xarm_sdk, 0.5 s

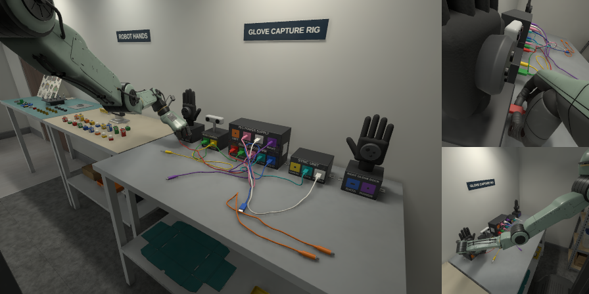R 724 245 29, 36 1 -93, -13 -99 -6, 1, tips 19 43 127, 24 72 131, 8 54 75, -13 52 67. Base. Camera -70 -559 467, 74 53 -40, 59 -81 1
arm.set_servo_cartesian([724.2, 244.7, 28.5, -176.1, -20.6, -9.1])
arm.set_gripper_position(6)
arm.move_thumb(19.4, 42.8, 127.2)
arm.move_index(24.0, 71.9, 130.5)
arm.move_middle(8.1, 53.7, 75.3)
arm.move_ring(-13.5, 51.8, 66.9)
base.move(0.0, 0.0, 0.0)

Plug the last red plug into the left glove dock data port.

arm.set_servo_cartesian([722.8, 245.3, 29.5, -176.0, -20.6, -8.8])
arm.set_gripper_position(21)
arm.move_thumb(19.4, 41.9, 127.2)
arm.move_index(23.9, 73.2, 130.7)
arm.move_middle(8.1, 53.7, 75.4)
arm.move_ring(-13.5, 51.7, 67.0)
base.move(0.5, 0.0, 0.0)
